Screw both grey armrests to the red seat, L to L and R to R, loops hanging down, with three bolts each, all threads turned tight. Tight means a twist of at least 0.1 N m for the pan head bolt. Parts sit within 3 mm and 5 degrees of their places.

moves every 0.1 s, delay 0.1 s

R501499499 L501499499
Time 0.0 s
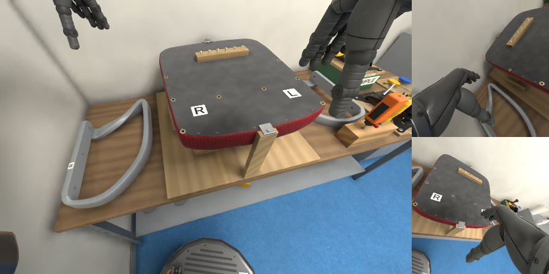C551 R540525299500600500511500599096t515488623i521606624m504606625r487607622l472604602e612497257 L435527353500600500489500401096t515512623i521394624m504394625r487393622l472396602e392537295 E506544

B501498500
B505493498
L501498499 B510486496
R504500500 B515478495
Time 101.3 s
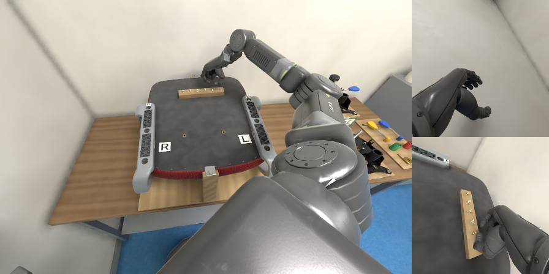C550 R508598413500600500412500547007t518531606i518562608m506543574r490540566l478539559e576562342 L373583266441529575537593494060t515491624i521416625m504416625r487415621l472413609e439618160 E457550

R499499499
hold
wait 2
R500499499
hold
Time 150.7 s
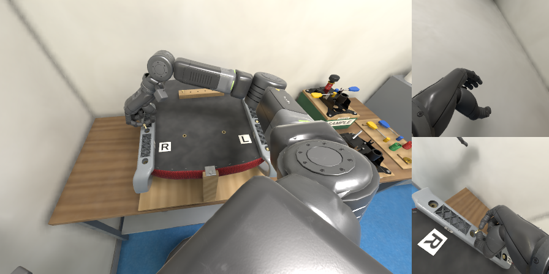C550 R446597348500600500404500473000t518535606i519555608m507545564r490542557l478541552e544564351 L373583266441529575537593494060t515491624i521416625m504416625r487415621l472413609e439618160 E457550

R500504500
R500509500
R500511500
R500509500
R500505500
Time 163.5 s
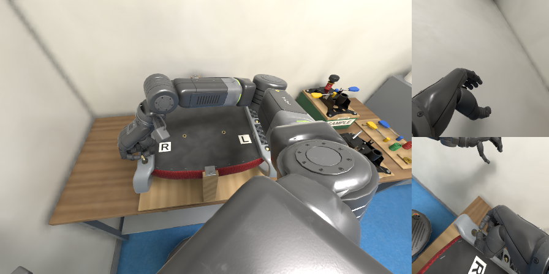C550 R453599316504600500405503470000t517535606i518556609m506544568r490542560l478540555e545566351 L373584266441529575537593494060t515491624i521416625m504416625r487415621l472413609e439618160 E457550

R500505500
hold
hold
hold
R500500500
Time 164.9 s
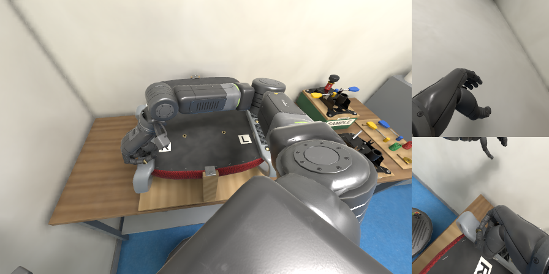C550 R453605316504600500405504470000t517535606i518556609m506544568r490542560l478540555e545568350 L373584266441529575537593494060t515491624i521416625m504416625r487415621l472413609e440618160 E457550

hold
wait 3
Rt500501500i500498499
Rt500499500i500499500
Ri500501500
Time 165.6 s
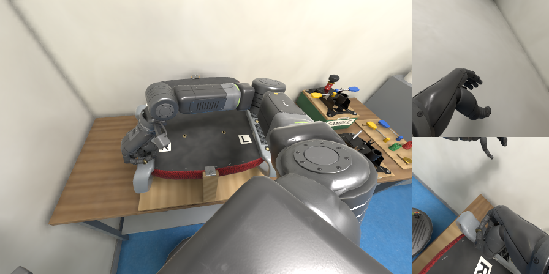C550 R453605316504600500405504470000t517535607i518556609m506544568r490542560l478540555e545568350 L373584266441529575537593494060t515491624i521416625m504416625r487415621l472413609e440618160 E457550

Rt500498500i500502500
Rt500497500i499504500
R499499500t500496500i499504500
Rt500498500i499505500
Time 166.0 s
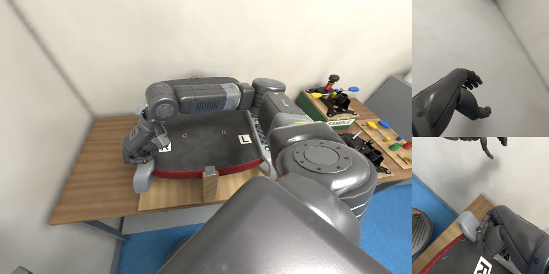C550 R453605316504600500405504470004t517532607i518558608m506544568r490542560l478540555e545568350 L373584266441529575537593494060t515491624i521416625m504416625r487415621l472413609e440618160 E457550

hold
Rt500501500i500503500m500500502r500500502l500500502
Rm500500504
Rm500500505
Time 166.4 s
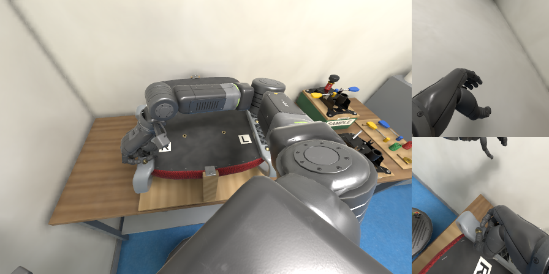C550 R453605316504600500405504470007t517531607i518562608m506544569r490542561l478540555e545568350 L373584266441529575537593494060t515491624i521416625m504416625r487415621l472413609e440618160 E457550

Ri500499499m500500504r500500502l500500502
R500495500i500499499
R500487500r500500502
R502478503500501500500m500500501l500500501
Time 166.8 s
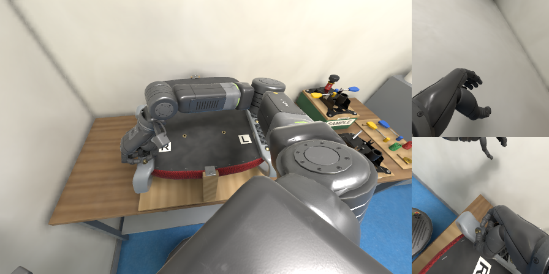C550 R453603316504600500405504470006t517532606i518562608m506544573r490542563l478540558e545568350 L373584266441529575537593494060t515491624i521416625m504416625r487415621l472413609e440618160 E457550

R505470507500502500500r500499501
R513473517500506500500r500499501
R524484531500511500500
R531494540500514500500r500499502l501499501
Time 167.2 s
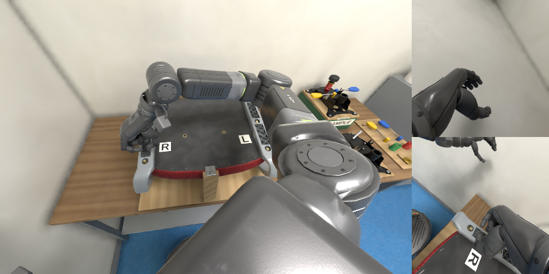C550 R457593321504600500403504476006t517532606i518562608m506544574r490541565l478540558e548563351 L373584266441529576537593494060t515491624i521416625m504416625r487415621l472413609e440618160 E457550

R534499544500516500500
R534500545501516500500
R533501544501516500500
R533500544501516500500
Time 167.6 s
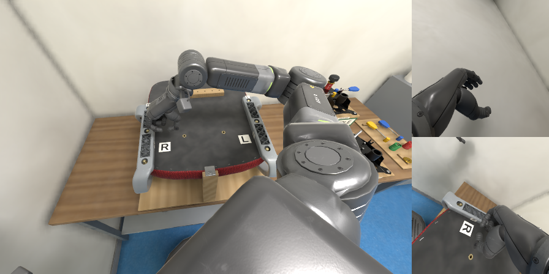C550 R470592340504600500400504499006t517532606i518562608m506544574r490540566l479539559e566559347 L373583266441529576537593494060t515491624i521416625m504416625r487415621l472413609e439618160 E457550

R532500544500515500500
R533500545500515501500
R532500544500516501500
R532500543501516500500
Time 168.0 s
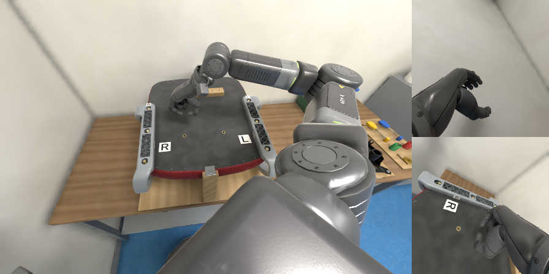C550 R485593358502600499402502521006t517532606i518562608m506544574r490540566l479539559e581554341 L373583266441529576537593494060t515491624i521416625m504416625r487415621l472413609e439618160 E457550

R532500543501515500500
R532500543501515500500
R531500543501516500500
R532499544501516500500
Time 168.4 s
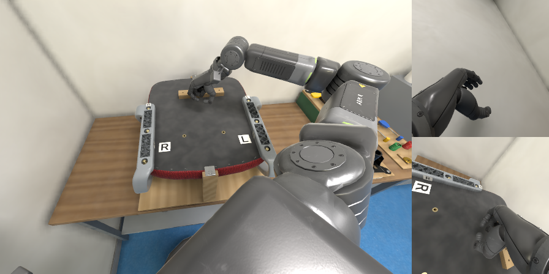C550 R499593377502600499410502543006t517532606i518562608m506544574r490540566l479539559e589549335 L373583266441529576537593494060t515491624i521416625m504416625r487415621l472413609e439618160 E457550

R532500544500516500500
R532500544500515500500
R532500543501515500500
R528499538501514500500
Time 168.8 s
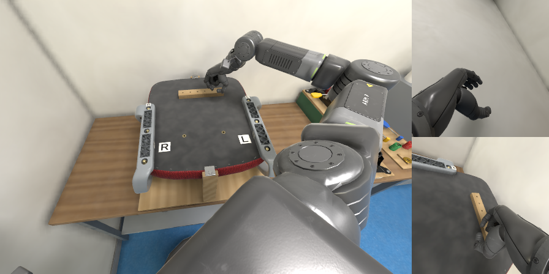C550 R513593396501600499422501563006t517532606i518562608m506544574r490540566l479539559e592548333 L373583266441529575537593494060t515491624i521416625m504416625r487415621l472413609e439618160 E457550

R521499530501512500500
R512499519501507500500
R505500508
hold
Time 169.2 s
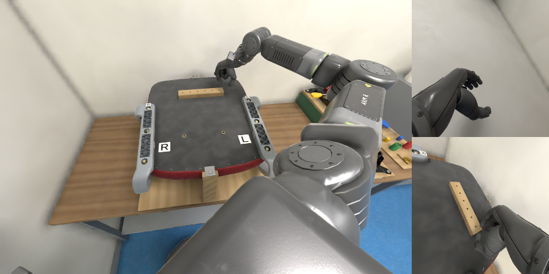C550 R521593407500600499432500573006t517532606i518562608m506544574r490540566l479539559e591548333 L372583266441529575537593494060t515491624i521416625m504416625r487415621l472413609e439618160 E457550

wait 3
R498499500
hold
R497498499
hold
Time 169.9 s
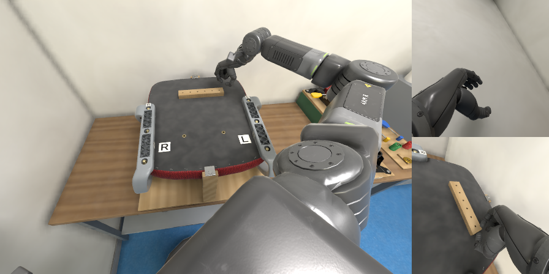C550 R521593407500600500432500573006t517532606i518562608m506544574r490540566l479539559e591548334 L372583266441529575537593494060t515491624i521416625m504416625r487415621l472413609e439618160 E457550

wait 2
Rt500499501i500501502m500500501
Rt501493508i499510511m499501509
Rt501477517i501525518m498514535
Rt500464516i504537514m497543548
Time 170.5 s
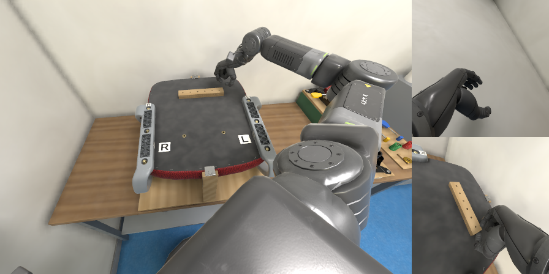C550 R521593407500600500432500573009t518530609i518565612m506543576r490540566l479539559e591548334 L372583266441529575537593494060t515491624i521416625m504416625r487415621l472413609e439618160 E457550

Rt500466509i506529506m501558539
Rt498477500m502544517
Rt497490498i503507498m502524501
Ri501504499m501511500
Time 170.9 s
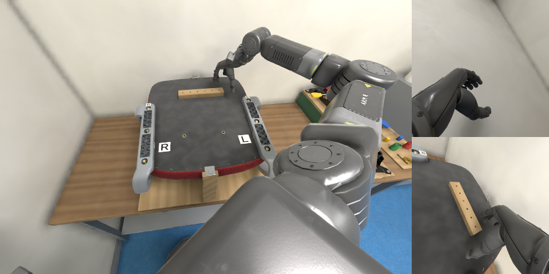C550 R521593407500600500432500573092t518492624i522602625m505596626r490540566l479539559e591548334 L372583266441529575537593494060t515491624i521416625m504416625r487415621l472413609e439618160 E457550

Rm500507500
B500500499
Rt500499500 B497501492
B491503480
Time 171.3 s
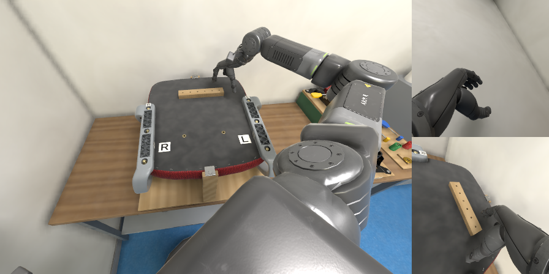C550 R521593407500600500432500573096t515488623i523606624m506606625r490540566l479539559e591548334 L372583266441529575537593494060t515491624i521416625m504416625r487415621l472413609e439618160 E457550

B485505467
B481506455
B477508444
B473509435
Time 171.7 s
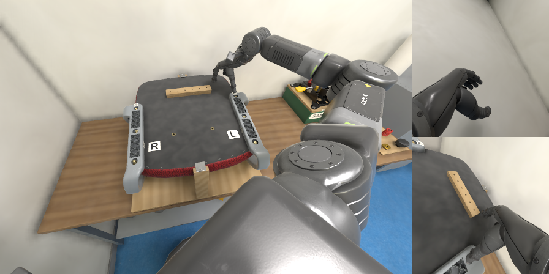C550 R521593406501600500432501573096t515487623i523606624m506606625r490540566l479539559e592548333 L372584266441529575537593494060t515491624i521416625m504416625r487415621l472413609e440618159 E457550

R499499499 B470510429
B469511427
B469512425
B470511427
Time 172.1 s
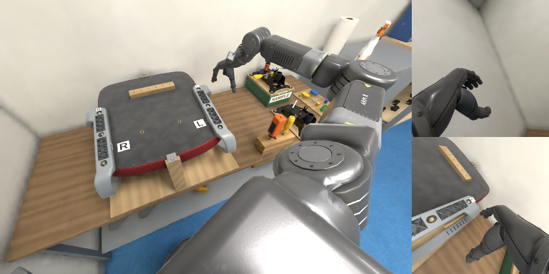C550 R521593407500600500432500573096t515488623i523606624m506606625r490540566l479539559e591548333 L372583266441529575537593494060t515491624i521416625m504416625r487415621l472413609e439618160 E457550

B471510430
B474509437
B477508444
B481506455
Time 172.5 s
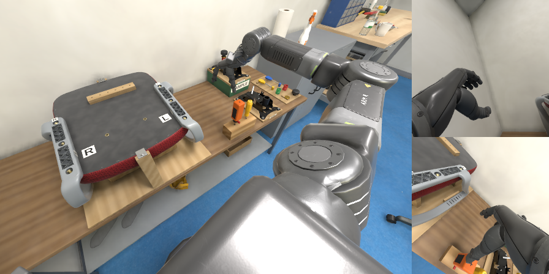C550 R521593407500600500432500573096t515487623i523606624m506606625r490540566l479539559e591548334 L372583266441528575537593494060t515491624i521416625m504416625r487415621l472413609e439618161 E457550

B487504468
B492503481
hold
hold
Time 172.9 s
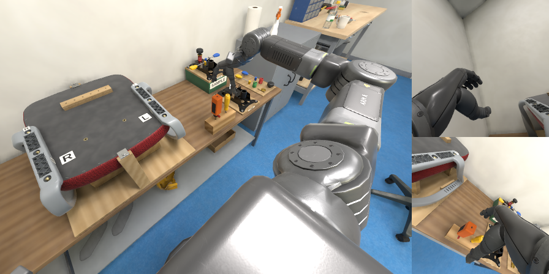C550 R520593407500600500432500573096t515487623i523606624m506606625r490540566l479539559e590549335 L372583267441528575537593494060t515491624i521416625m504416625r487415621l472413609e438618161 E457550

hold
hold
hold
hold
